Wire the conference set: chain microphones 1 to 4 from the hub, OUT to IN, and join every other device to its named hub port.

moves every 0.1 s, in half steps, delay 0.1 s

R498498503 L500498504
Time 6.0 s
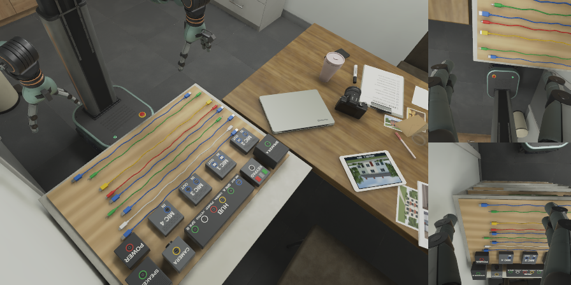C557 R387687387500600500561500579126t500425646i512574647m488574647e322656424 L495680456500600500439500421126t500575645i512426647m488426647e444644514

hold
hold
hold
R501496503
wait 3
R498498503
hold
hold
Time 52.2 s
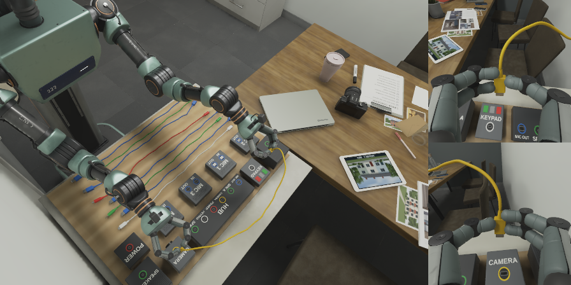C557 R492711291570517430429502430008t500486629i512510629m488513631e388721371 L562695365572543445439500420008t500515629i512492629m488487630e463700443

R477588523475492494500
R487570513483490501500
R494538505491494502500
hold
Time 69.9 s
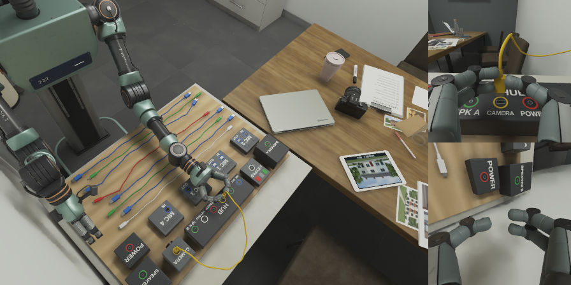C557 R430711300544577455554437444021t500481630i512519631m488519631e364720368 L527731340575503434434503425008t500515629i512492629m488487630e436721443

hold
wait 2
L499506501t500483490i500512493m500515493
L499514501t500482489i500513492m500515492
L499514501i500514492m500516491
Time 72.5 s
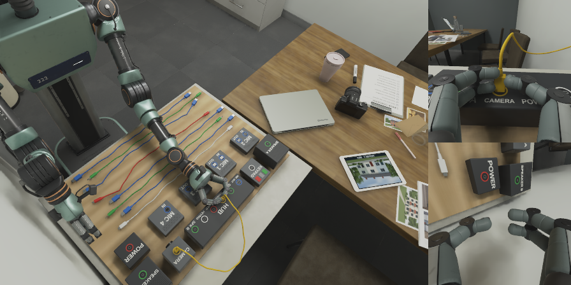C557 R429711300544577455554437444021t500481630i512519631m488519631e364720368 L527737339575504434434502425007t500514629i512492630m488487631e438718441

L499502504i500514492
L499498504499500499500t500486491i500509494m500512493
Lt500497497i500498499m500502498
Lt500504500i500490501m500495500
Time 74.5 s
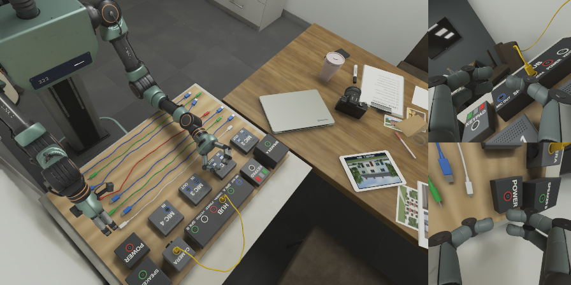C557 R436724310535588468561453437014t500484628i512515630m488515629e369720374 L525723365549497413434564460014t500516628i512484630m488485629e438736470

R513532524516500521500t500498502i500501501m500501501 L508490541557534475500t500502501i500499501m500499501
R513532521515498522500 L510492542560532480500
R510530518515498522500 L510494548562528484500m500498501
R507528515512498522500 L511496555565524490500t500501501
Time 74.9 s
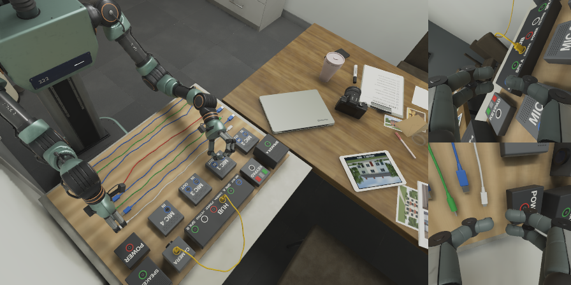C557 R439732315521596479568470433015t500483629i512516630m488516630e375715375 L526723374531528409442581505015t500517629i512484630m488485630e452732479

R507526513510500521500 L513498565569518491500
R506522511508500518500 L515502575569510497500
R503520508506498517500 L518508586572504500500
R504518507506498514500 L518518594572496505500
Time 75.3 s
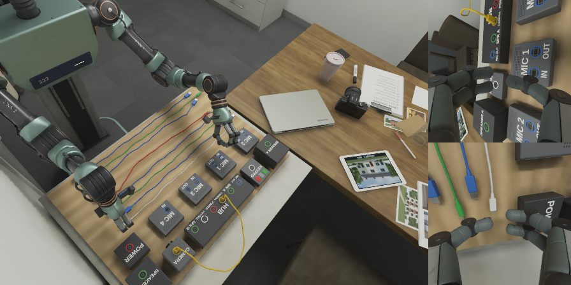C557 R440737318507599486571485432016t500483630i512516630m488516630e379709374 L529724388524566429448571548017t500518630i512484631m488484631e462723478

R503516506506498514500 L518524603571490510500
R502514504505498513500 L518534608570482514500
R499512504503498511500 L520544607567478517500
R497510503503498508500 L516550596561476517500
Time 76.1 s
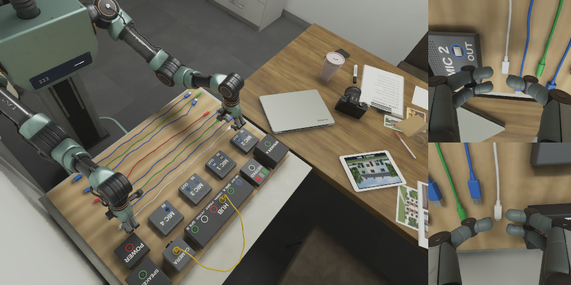C557 R441743319492599490575500433016t500483630i512516630m488516630e383702372 L537741425511599504427506568017t500518630i512484631m488484631e470711468

hold
hold
L497498500500500500500
hold
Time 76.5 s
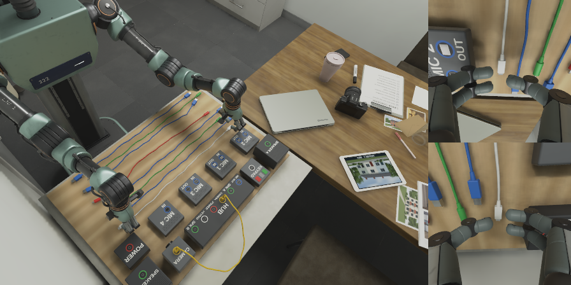C557 R441744319491599490575500434016t500483630i512516630m488516630e384701372 L537743426509599509426500567017t500518630i512484631m488484631e470709465

hold
hold
R497498500
L496498499
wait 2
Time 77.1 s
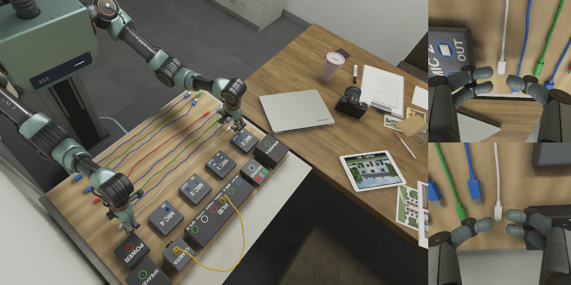C557 R441744319491599490575500434016t500483630i512516630m488516630e384701372 L537743426509599509426500567017t500518630i512484631m488484631e470709465

hold
R493520504506512494500 L490520502498502496500
R490540504511520488500 L484542502496504493500
R489542503508516491500 L486542503
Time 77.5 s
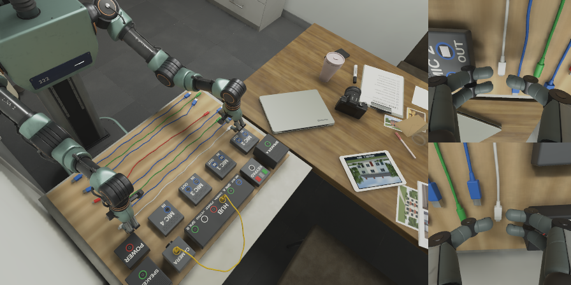C557 R441745319492599492573500432016t500483630i512516630m488516630e383702372 L536744426510599509426501567017t500518630i512484631m488484631e469710466

R494526500503506494500 L493524502
R497514503 L499512501499500499500
R499506501 L499510501
R499504501 L497506503501500501500
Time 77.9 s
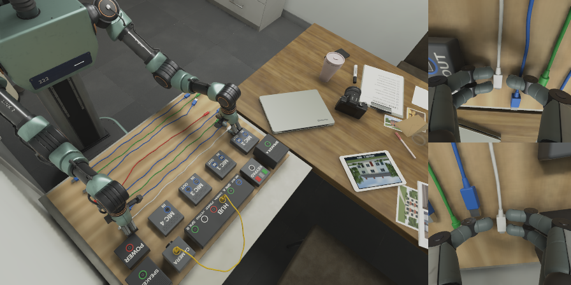C557 R440752320496600496568500427016t500482630i512516630m488516630e380705371 L535751426512599507427504568016t500518630i512484631m488484631e466715468

R496502502 L493502504503500503500
R496504502 L493502504504500504500
Rt500505499i500496500m500496500 L494502503504500504500t500495500i500504500
R499502501t500506500i500495500m500495500 L496502502504500504500i500505500
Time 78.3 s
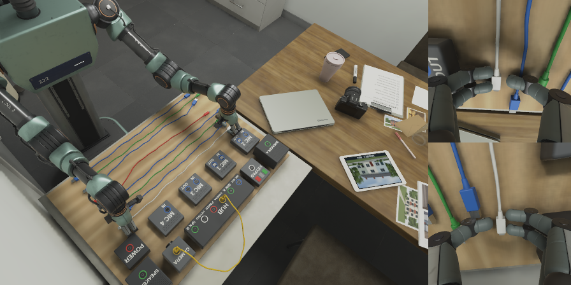C557 R440752320496600496568499427016t500483630i512516630m488516630e380706372 L534752426511599509427502568017t500517630i512484631m488483631e467715468

Ri500495500 L496504502t500495500i500505500
R497502503t500499500i500495500m500501500 Lt500496500i500505501
Ri500495501m500501500 Li500504501
Rt500502498i500499499m500497498 Lt500500499i500501500m500502499
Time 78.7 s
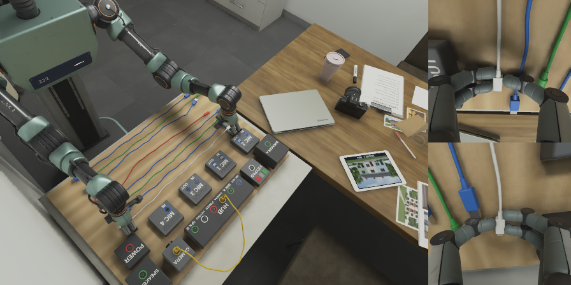C557 R440752320496600496568499427009t500487630i512512630m488514631e380705372 L534752426509599510427500568009t500512630i512488630m488484631e467714467

Rt500507496i500496498m500493497 Lt500495496i500505498m500507497
Rt500512493i500493495m500490495 Lt500490493i500509495m500511495
Rt500511493i500492495m500490495 L497502503t500489492i500510495m500511495
R496500502t500511493i500491495m500490495 Lt500489493
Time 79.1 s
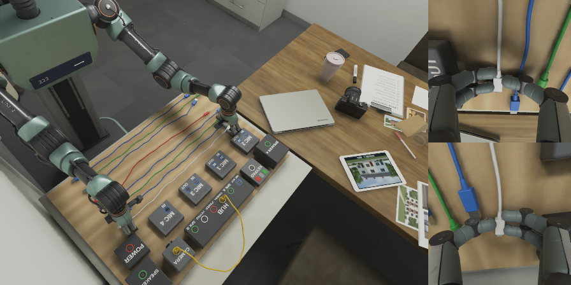C557 R440753320496600496568500427007t500487628i512510629m488512630e380706372 L534753426509599510427500568006t500511629i512489629m488486630e467714467

Ri500492496
hold
Ri500492496m500489495
hold
hold
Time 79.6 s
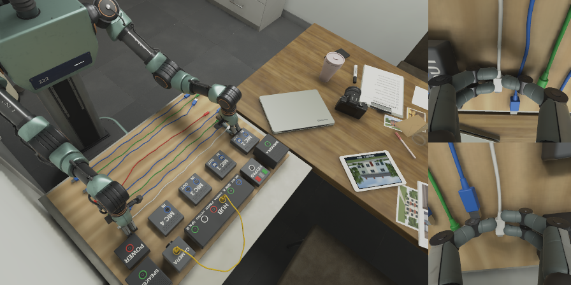C557 R440753320496600496568500427006t500488628i512510629m488512630e380706372 L534753426509599510427500568006t500511629i512490629m488486630e467714467

hold
R500478503 L496476502500500500500
R502456504499502499500 L494452497497496497500
R504434504496514490500 L493428490490484485500t500490494i500508496m500509496
R503426506492528479500 L487420485484472474500t500492495i500507497m500507497
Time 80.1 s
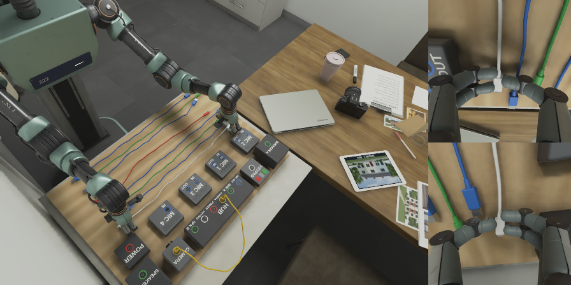C557 R440748320497600495567499426006t500488629i512509629m488512630e381705372 L534747426510599508426502567006t500511629i512490629m488486630e467714467

R504424504491540469500 L485418478475458468500
R507426501488548464500 L488418469468450470500
R510432496488550461500 L491426463461448471500
R511436491490552458500 L492432456455450471500
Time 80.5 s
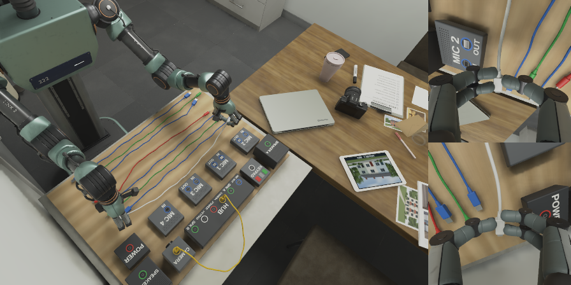C557 R442733320516598486541481411006t500488629i512509629m488512630e379711376 L532731420531595497413529539006t500511629i512490630m488486630e464718468

R511440486492550456500 L493440449451452476500
R514442480495548456500 L496442444447454480500
R516444474496548455500 L499444438443458484500
R519446468496548452500 L501446432440460487500
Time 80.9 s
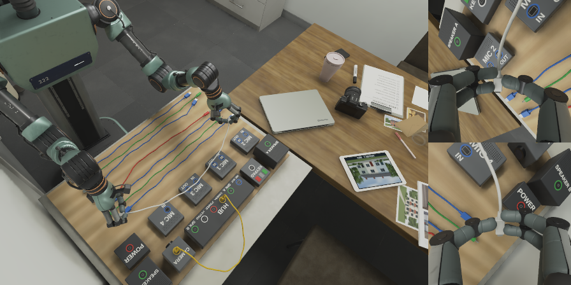C557 R445722317535590474505470405006t500488629i512509629m488512630e377715378 L532720411548586481413549501006t500511629i512490630m488486630e461720466

R520448461497546451500 L504448421439464494500
R521448451499544449500 L506448409436468497500m500508497
R527446434500542448500 L512450392432470502500m500507497
R532448420499540449500 L514454381434476506500t500491494i500508496m500508496
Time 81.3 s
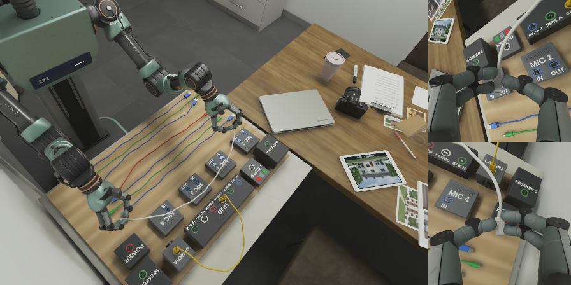C557 R451709307554572456460476412006t500488629i512509629m488512630e375716376 L534708392561568459422542453006t500511629i512490630m488486630e456719457

R536450404497536451500 L520456372439482509500t500489494i500509496m500509496
R539454396496532455500 L522460366446486507500t500488493i500510495m500510495
R536462396496526463500 L522468372455492507500
R530468404497518475500 L520474384466496506500t500488492m500511495
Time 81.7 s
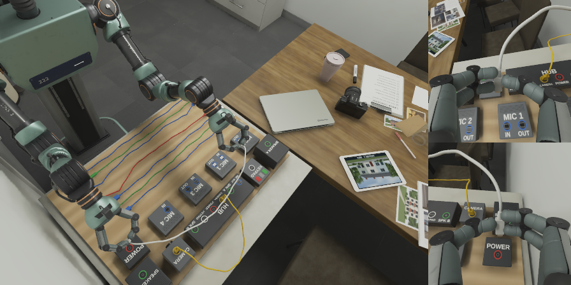C557 R460699287562552441434493425006t500488629i512509629m488512630e374709367 L538699365564551443428514432006t500511629i512490630m488486630e454710445

R524478423497512483500 L518480409476500505500
R516482440497508489500 L514484430484502502500
R508492466 L506492462
R501494490497502497500 L500496489497500500500
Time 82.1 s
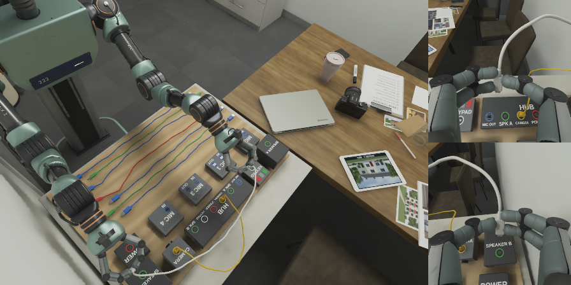C557 R464696273562545436428500430006t500488629i512509629m488512630e375701362 L542696347563544436428501430006t500511629i512490630m488487630e456701439

Lt500489493i500509495m500509495
L499498504t500491494i500508496m500508496
hold
hold
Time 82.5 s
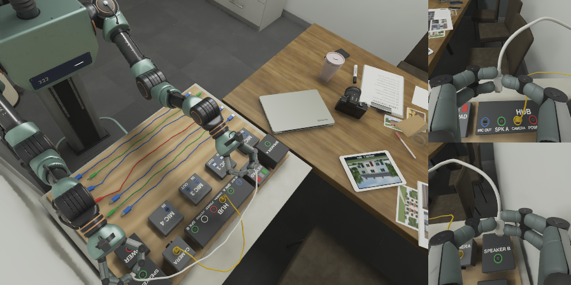C557 R465695271562543435428500431006t500488629i512509629m488512630e375700361 L542695346563544436428500430006t500511629i512490630m488487630e456700438

L500498503
L502498504
hold
hold
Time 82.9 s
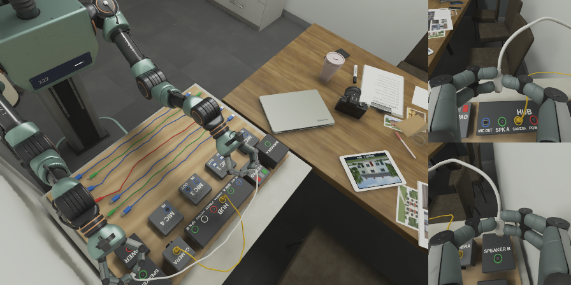C557 R465695271562543435428500431006t500488629i512509629m488512630e375701361 L543696346563544436428500430006t500511629i512490630m488487630e456700439

hold
B500504500
B501515500
B503531499
B505546499
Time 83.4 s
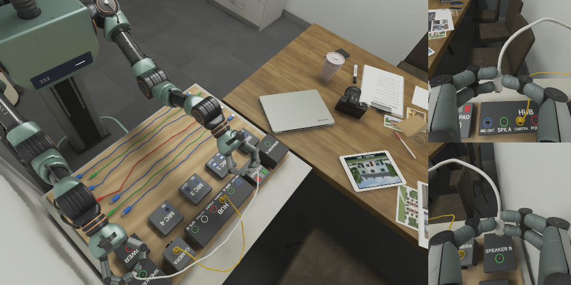C557 R466696272563543435428501431006t500488629i512509629m488512630e377701363 L544695347563544436428501430006t500511629i512490630m488487630e457700440

B506557499
B505560499
B505558499
B504550499
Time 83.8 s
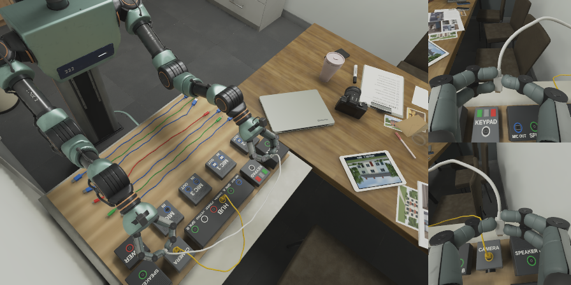C557 R485695288562543435428500431006t500488629i512509629m488512630e393700376 L563696362563544435428500430006t500511629i512490630m488487630e474700453

B504537499
R494500497 B502520500
hold
hold
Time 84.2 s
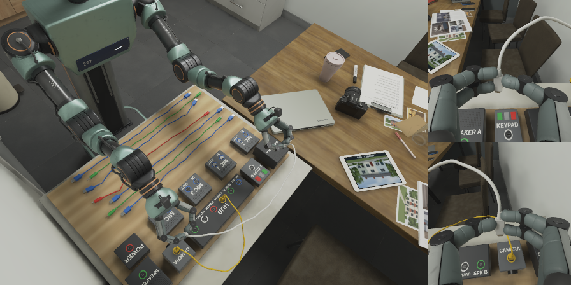C557 R496695296562543434427500431006t500488629i512509629m488512630e406701386 L574696370562544435428500431006t500511629i512490630m488487630e487700463

hold
hold
hold
hold
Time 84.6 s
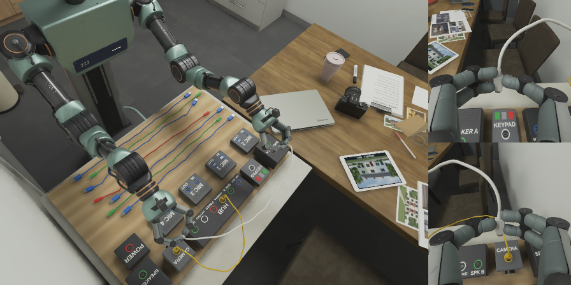C557 R494695295562543434427500431006t500488629i512509629m488512630e405700385 L573696369563544435428500431006t500511629i512490630m488487630e486700462

L499498501
hold
hold
hold
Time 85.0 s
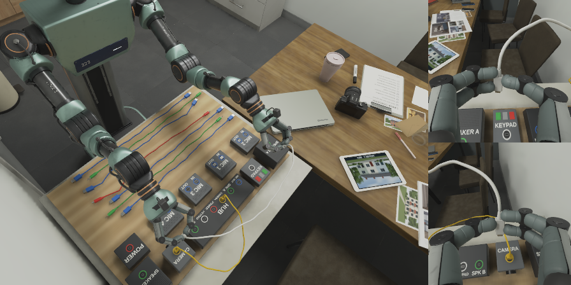C557 R494695295562543434427500431006t500488629i512509629m488512630e406700386 L573696369563544435428500431006t500511629i512490630m488487630e487700463

L477530501491492495500
L456566500481482491500
L441604507474478484500
L440612520470478477500
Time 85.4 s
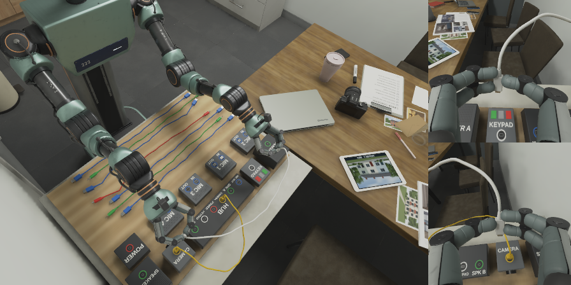C557 R494695295562543434427500431006t500488629i512509629m488512630e406700386 L567707370571533438435497424006t500511629i512490630m488487630e476713464

L444618530474486475500
L456610530481496476500t500489493i500509495m500509495
L472592521491504480500t500490494i500509496m500509496
L483578512500508486500t500491494i500508496m500508496
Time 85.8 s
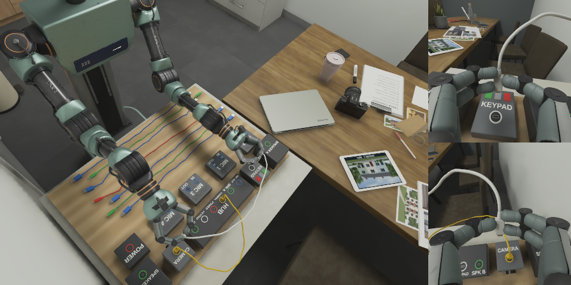C557 R494695295562543434427500431006t500488629i512509629m488512630e406700386 L558727374578514439439496421006t500511629i512490630m488487630e464726471

L495544506
hold
L499498504
hold
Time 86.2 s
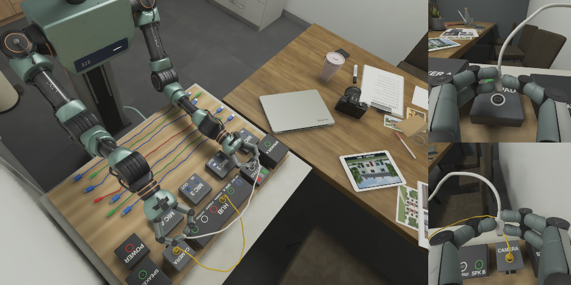C557 R494695295562543434427500431006t500488629i512509629m488512630e406700386 L557735375576511436436499423006t500511630i512490630m488487630e462729475

hold
hold
hold
hold
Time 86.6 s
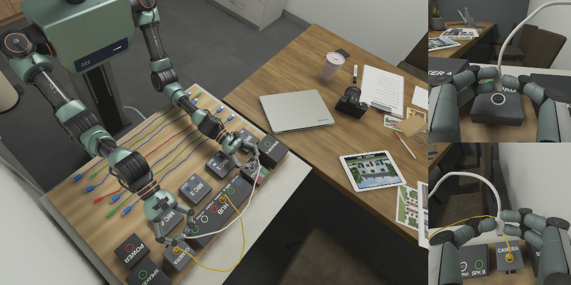C557 R494695295562543434427500431006t500488629i512509629m488512630e406700386 L557735375577511437436499423006t500511630i512490630m488487631e462730475

L499506501501504499500t500488492i500510495m500510495
L500516500503506500500t500487491i500511494m500511494
L500518500
L499508501500502500500
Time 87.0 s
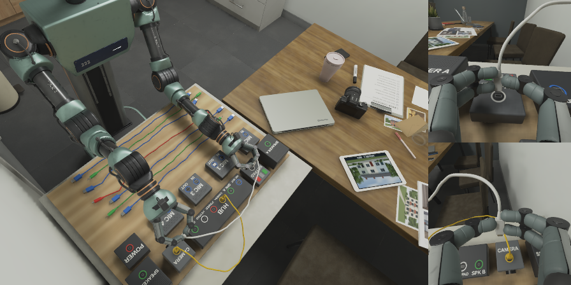C557 R494695295562543434427500431006t500488629i512509629m488512630e406700386 L557738375575512435434500425006t500511630i512490630m488487630e462730475

L496504502
L497506503
L499508501
L500510503
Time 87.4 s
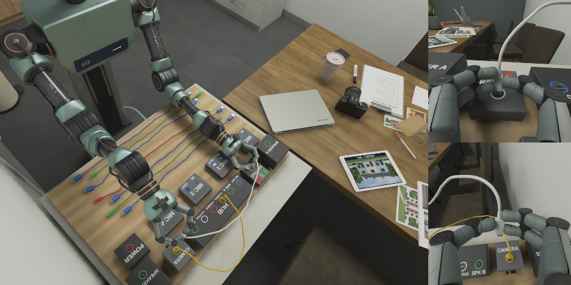C557 R494695295562543434427500431006t500488629i512509629m488512630e406700386 L557739375575511434434500425006t500511630i512490630m488487630e463729475

L499510504t500485490i500512493m500513493
Lt500484488i500514492m500514492
Lt500482487i500515491m500515492
hold
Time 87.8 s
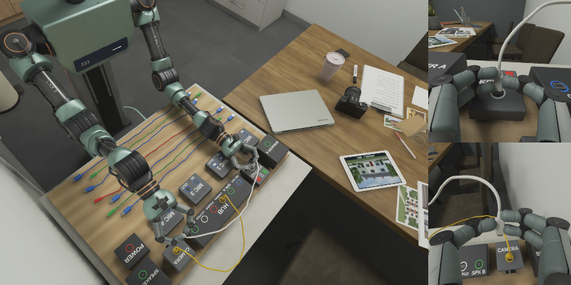C557 R494695295562543434427500431006t500488629i512509629m488512630e406700385 L557739375575510434434500425005t500511630i512490630m488487630e463729475

hold
L499514504
L499520504501498501500
L497526506
L497530506503498503500
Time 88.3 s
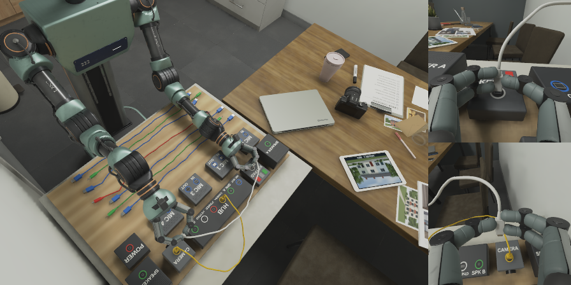C557 R494695295562543434427500431006t500488629i512509629m488512630e406700385 L557740375575510434434500425005t500511630i512490631m488487630e463729475

L497534506503498506500
L497538506504498507500
L497532506
hold
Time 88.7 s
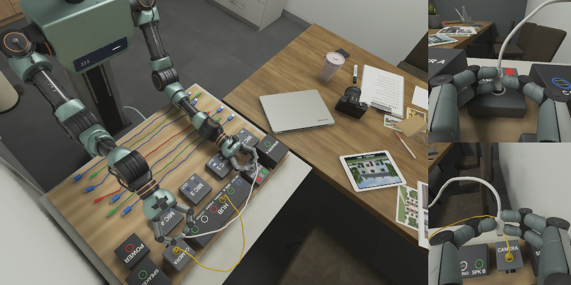C557 R494695295562543434427500431006t500488629i512509629m488512630e406700385 L557741375575511435435500424005t500511630i512490631m488486631e463729474

hold
hold
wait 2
L499524504
L500516506501500501500
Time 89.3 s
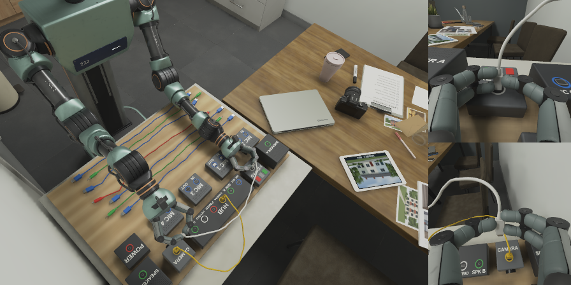C557 R494695295562543434427500431006t500488629i512509629m488512630e406700385 L556741375575511435435500424005t500511630i512490631m488486631e463729474

L502506504499500499500
L500500503m500516491
L500498503499500499500t500488491i500510494m500511494
L500496503t500499497i500501498m500503498
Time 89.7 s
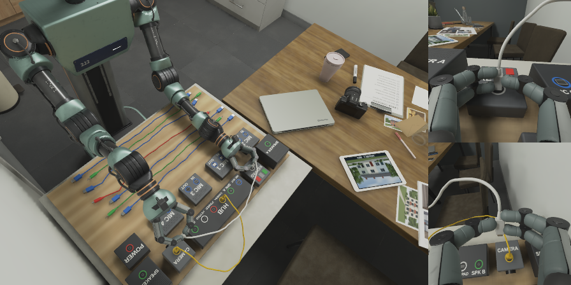C557 R494695295562543434427500431006t500488629i512509629m488512630e406700385 L556741375575511435435500424005t500511630i512490631m488486631e463729475

Lt500506500i500494500m500497500
Lt500507500i500493500m500496500
Lt500507501i500492501m500496501
L499494504t500504500i500496500m500498500
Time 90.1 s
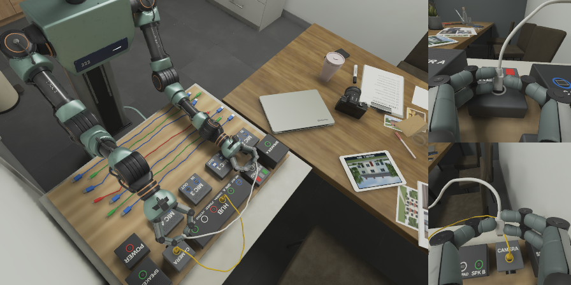C557 R494695295562543434427500431006t500488629i512509629m488512630e406700385 L557741375575510435435500424015t500517629i512485630m488484630e463729475

L493490507t500501500i500499500
L488488513
L481488518t500499500
L481480523500498500500
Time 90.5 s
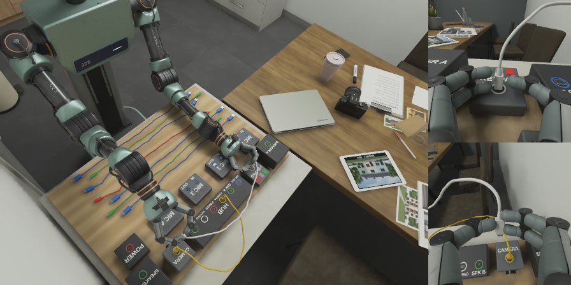C557 R494695295562543434427500431006t500488629i512509629m488512630e406700386 L556740376575510435435500424019t500519629i512482630m488483630e461730476

L493456540505490494500
L507428556515482487500
L517418563529480486500
L517424560542482490500
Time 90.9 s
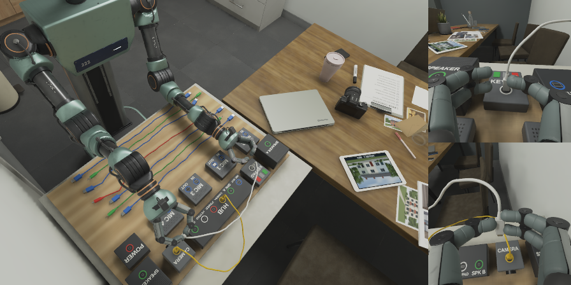C557 R494695295562543435427500431006t500488629i512509629m488512630e406700386 L555733383580510440440506421018t500518629i512483630m488483630e457734479

L510430548549488497500
L497436535554496504500
L481438523557508510500
L468440516557520513500
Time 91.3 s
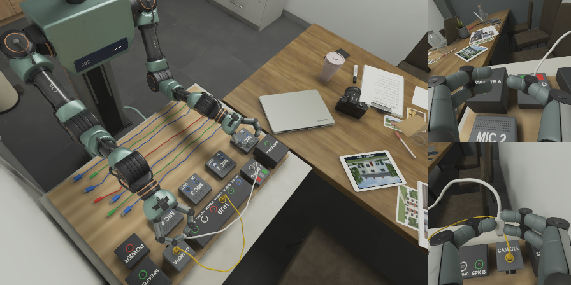C557 R494695295562543434427500431006t500488629i512509629m488512630e406700386 L557719393584525453447534423018t500518629i512483630m488483630e457732476

L459448511557532510500
L459456508557540507500
L471468516557544501500
L487478526554544496500
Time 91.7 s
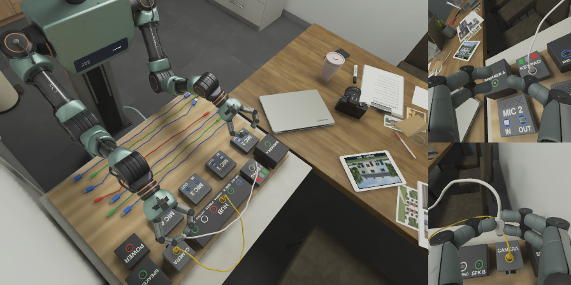C557 R494695295562543434427500431006t500488629i512509629m488512630e406700386 L549709395573549452431555453018t500518629i512483630m488483630e461726470

L495486531552546491500
L497490530551548490500
L495496528548550490500
L497504527545550490500
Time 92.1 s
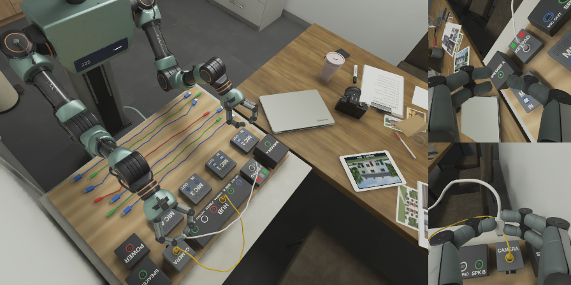C557 R494695295562543435427500431006t500488629i512509629m488512630e406700386 L547706401560564452427568500018t500518629i512483630m488483630e471722470

L496510524541548492500
L498514520535544492500
L496518513528538494500
L497520509518530495500
